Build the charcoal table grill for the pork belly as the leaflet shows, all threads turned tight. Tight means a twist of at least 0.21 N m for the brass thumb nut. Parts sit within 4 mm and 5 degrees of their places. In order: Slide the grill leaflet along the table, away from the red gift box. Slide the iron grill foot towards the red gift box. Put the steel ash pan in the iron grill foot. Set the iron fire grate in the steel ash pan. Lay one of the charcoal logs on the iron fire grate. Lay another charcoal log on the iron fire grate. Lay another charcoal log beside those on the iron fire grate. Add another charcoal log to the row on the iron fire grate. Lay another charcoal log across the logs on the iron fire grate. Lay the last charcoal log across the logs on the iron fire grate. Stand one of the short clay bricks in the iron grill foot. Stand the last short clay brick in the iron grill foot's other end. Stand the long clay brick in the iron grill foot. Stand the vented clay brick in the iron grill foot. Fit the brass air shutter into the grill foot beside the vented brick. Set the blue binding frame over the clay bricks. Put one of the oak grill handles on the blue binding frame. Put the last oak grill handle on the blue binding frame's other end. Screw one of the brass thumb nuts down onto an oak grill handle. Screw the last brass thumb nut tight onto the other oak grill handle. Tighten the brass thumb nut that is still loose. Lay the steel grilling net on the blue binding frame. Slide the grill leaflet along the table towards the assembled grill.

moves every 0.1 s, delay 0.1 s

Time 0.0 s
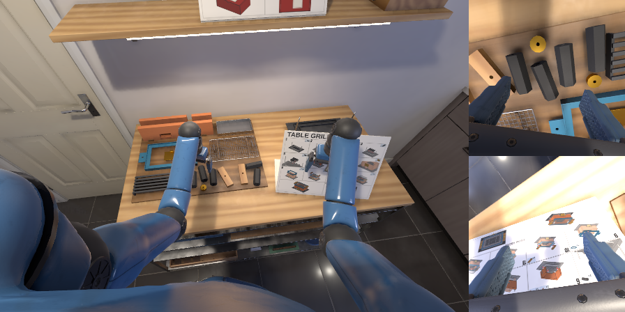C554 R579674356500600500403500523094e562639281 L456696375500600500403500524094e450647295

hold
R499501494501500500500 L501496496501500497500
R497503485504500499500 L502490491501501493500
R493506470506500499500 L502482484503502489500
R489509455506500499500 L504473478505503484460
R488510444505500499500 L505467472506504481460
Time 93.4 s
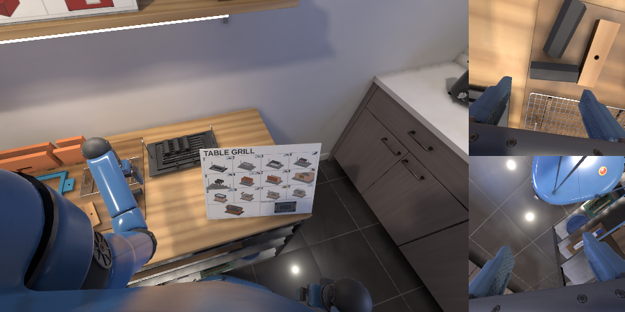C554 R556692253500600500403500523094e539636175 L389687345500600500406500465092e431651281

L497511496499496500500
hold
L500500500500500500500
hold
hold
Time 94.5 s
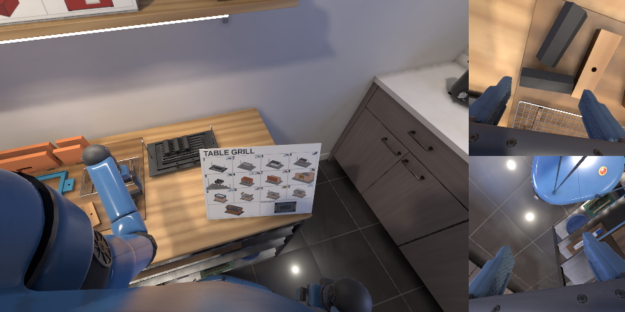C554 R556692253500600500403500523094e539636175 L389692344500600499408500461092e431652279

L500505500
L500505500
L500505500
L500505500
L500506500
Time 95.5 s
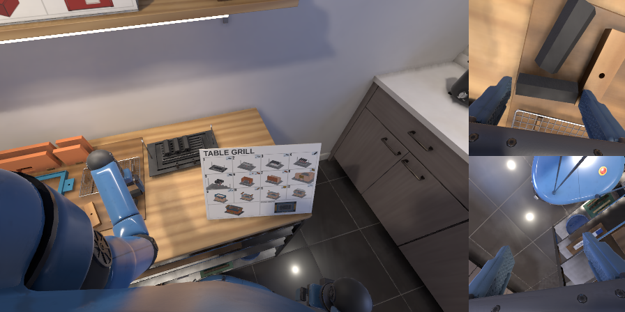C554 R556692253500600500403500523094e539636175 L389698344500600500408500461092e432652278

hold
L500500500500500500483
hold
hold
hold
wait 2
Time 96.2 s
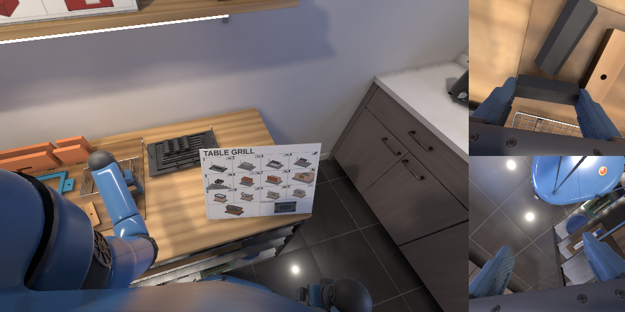C554 R556692253500600500403500523094e539636175 L389699344500600500408500461080e432652278

hold
L500492500500500500494
L500482500
L500474500500501500500
L501470501500503500500
L504471509501507501500
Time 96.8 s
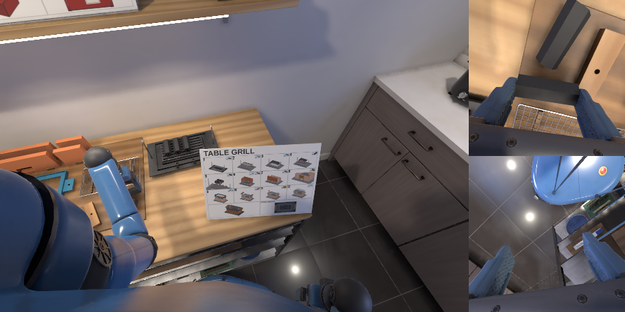C554 R556692253500600500403500523094e539636175 L389690344500600501407500463080e431651279

L508475519503512502500
L518479529504518503500
L530481538504523503500
L541485541502526502500
L546489541501528501500
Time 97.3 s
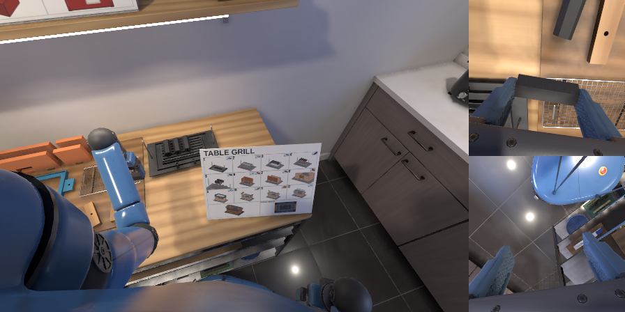C554 R556692253500600500403500523094e539636175 L399678359496600507400497494080e433648289

L549493538499529500500
L550495536498530500500
L550495534497530500500
L549495531496529499500
L545496529496527499500
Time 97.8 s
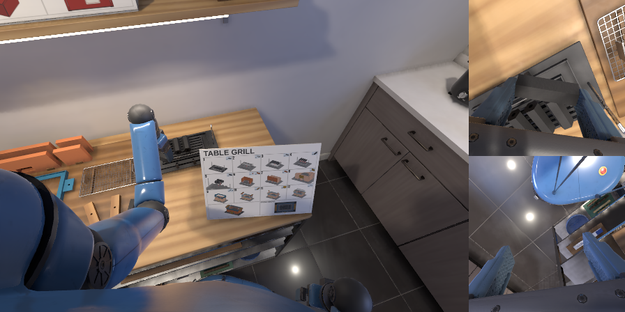C554 R556692253500600500403500523094e539636175 L426674379499600503412497548080e440641304

L539496527497524499500
L537497530499523500500
L539500536500525500500
L534504537500525500500
L524507534501521499500
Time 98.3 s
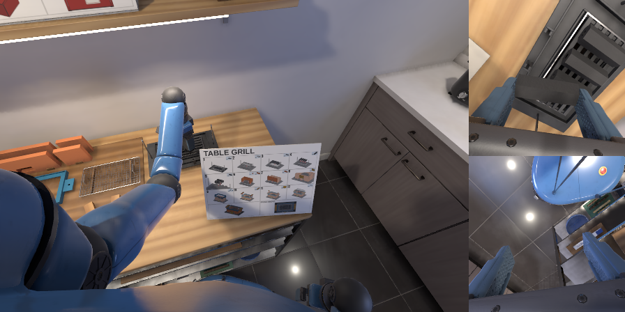C554 R556692253500600500403500523094e539636175 L448674397500600499445501584080e448629320

L510512526501516499500
L498515517501513500500
L491515509501509500500
L491514504501505500500
L495510501501503500500
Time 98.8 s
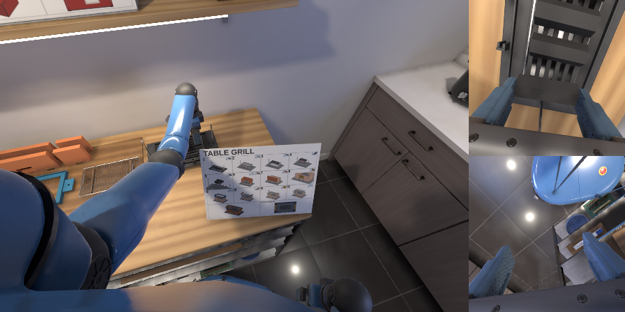C554 R556692253500600500403500523094e539636175 L451681407500600499469500595080e448620327

hold
hold
L500500500
L499504500
L499508500
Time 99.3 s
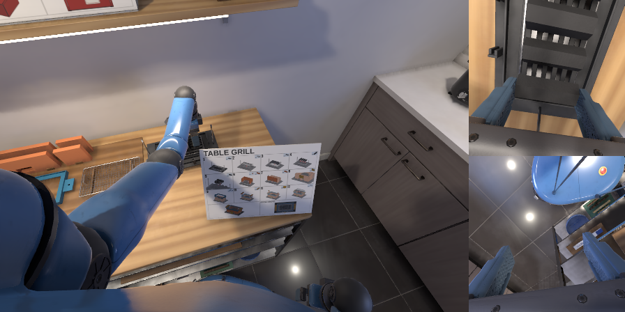C554 R556692253500600500403500523094e539636175 L450684407500600500471500596080e448621327

L499510500500500501500
L499510500
L500508500
L500506500
hold
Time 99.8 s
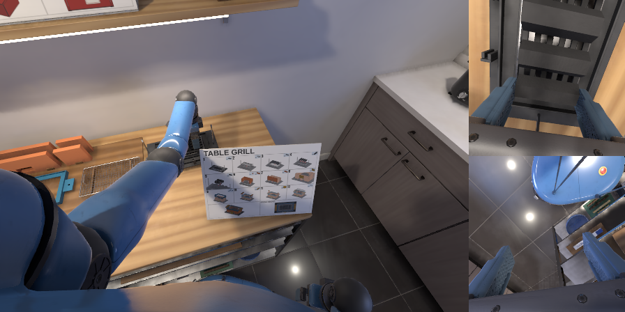C554 R556692253500600500403500523094e539636175 L450688407499600500471500596080e448619328

hold
hold
L500501501
hold
hold
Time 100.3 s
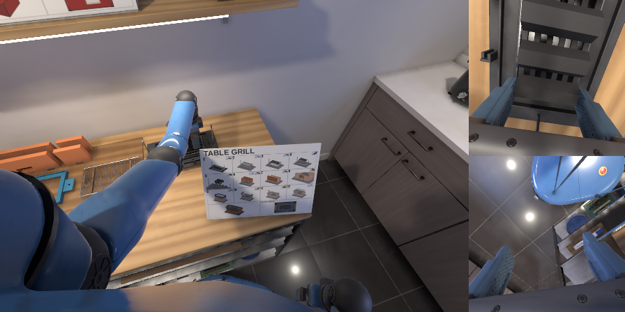C554 R556692253500600500403500523094e539636175 L450688408499600500471500596080e448619329

hold
L500500500
hold
hold
hold
L500500500500500500512
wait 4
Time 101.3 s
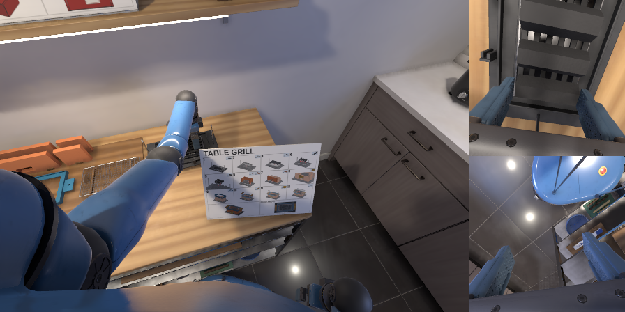C554 R556692253500600500403500523094e539636175 L450688408499600500471500596092e448619328

L500494500
L500485499
L498481497
L496482493
L489486484500501500500
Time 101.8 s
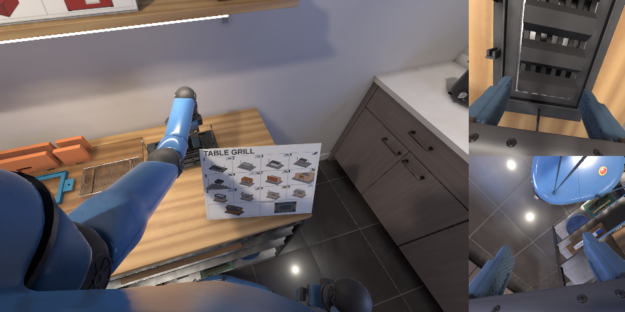C554 R556692253500600500403500523094e539636175 L449682407499600500471500596092e448622326

L480491471500503500500
L471496459500504500500
L466498451499504500500
L465500450499504500500
L468502454499504500500
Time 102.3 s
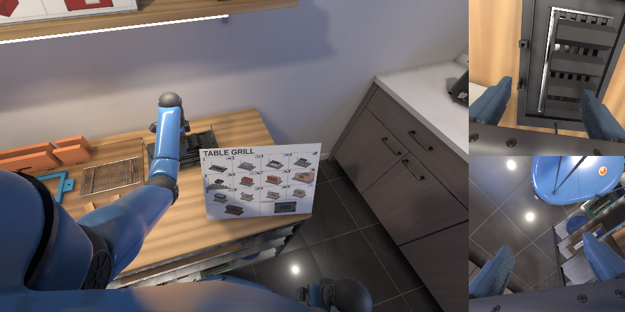C554 R556692253500600500403500523094e539636175 L436678387499600500476499597092e442640307

L469503458501504500500
L467504462503504501500
L462504460504504501500
L459503456504504502500
L458504452503504502500
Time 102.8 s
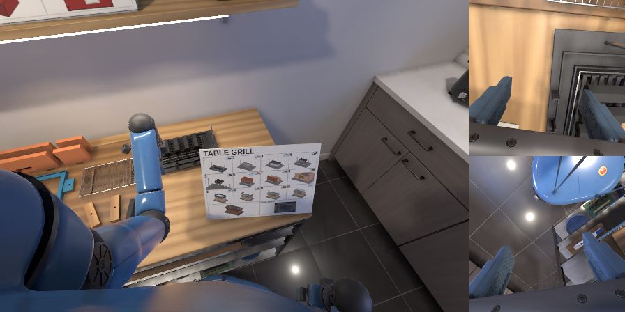C554 R556692253500600500403500523094e539636175 L416680364498600506484494598092e437650286

L459505451501505502500
L463509450499504502500
L467513449497504501500
L476517454495504499500
L486519463494503498500
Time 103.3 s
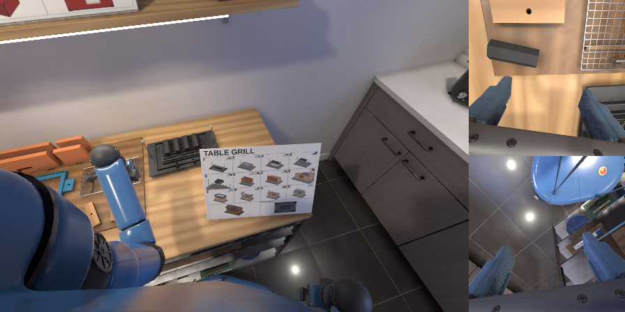C554 R556692253500600500403500523094e539636175 L396685337497600506492494599092e438655269

L494520475495502498500
L498519487
L500513496499500499500
hold
hold
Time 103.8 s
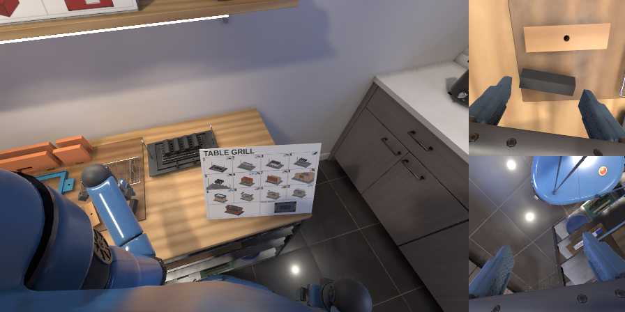C554 R556692253500600500403500523094e539636175 L394693327500600500494500600092e439655265

hold
L500500500
L500501500
L499504500499500501500
L499506500
L500505501
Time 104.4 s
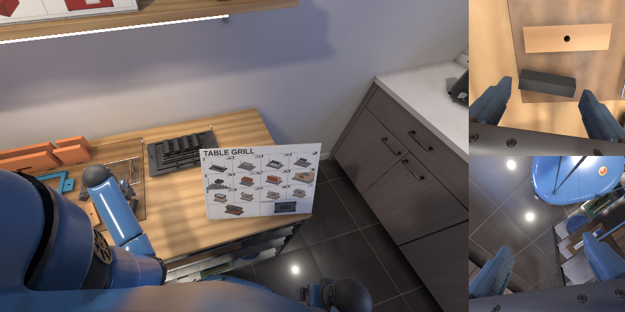C554 R556692253500600500403500523094e539636175 L394695328499600499494501600092e440655265

L500505500
L500505500
L500506500
L500506500
L500505500
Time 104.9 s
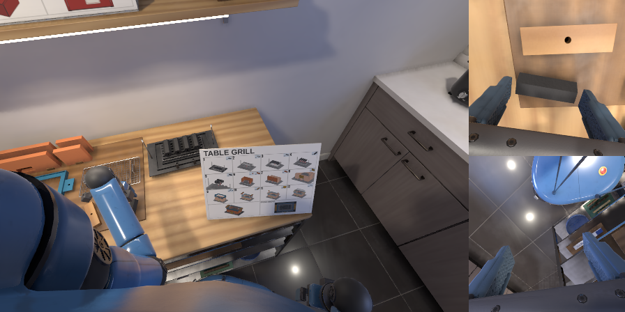C554 R556692253500600500403500523094e539636175 L394698328499600499494501600092e440655265

L500505500
L500505500
L500505500
L500505500
L500505500
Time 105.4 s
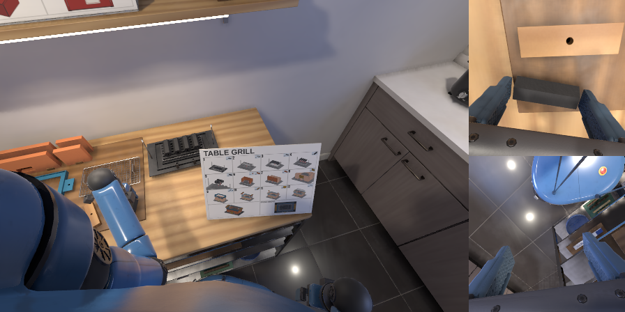C554 R556692253500600500403500523094e539636175 L394700328499600499494501600092e440655264

L500504500
hold
hold
L500499500500500500483
hold
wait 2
